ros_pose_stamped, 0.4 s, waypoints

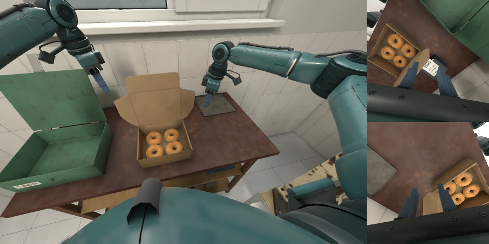R 542 -230 222, 5 13 -99, -89 46 1, 40. L 587 182 324, 4 -8 -100, 88 47 0, 40. Base. Head -13 45. Camera 109 -18 555, 69 -16 -71, -22 -97 0
right_pose: {position: {x: 0.5417, y: -0.2297, z: 0.2223}, orientation: {x: -0.517, y: 0.854, z: 0.041, w: 0.054}}
right_gripper: {position: 0.0404}
left_pose: {position: {x: 0.5867, y: 0.1819, z: 0.3238}, orientation: {x: 0.515, y: 0.856, z: -0.022, w: 0.038}}
left_gripper: {position: 0.0397}
base: {forward: 0.0000, left: 0.0000, turn_left: 0.000}
head: {pan: -0.225, tilt: 0.784}

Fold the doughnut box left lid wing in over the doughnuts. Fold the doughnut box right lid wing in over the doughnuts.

right_pose: {position: {x: 0.5785, y: -0.2272, z: 0.2413}, orientation: {x: -0.638, y: 0.767, z: 0.043, w: 0.047}}
left_pose: {position: {x: 0.5945, y: 0.1846, z: 0.2905}, orientation: {x: 0.641, y: 0.766, z: -0.033, w: 0.043}}
base: {forward: 0.0000, left: -0.0003, turn_left: 0.000}
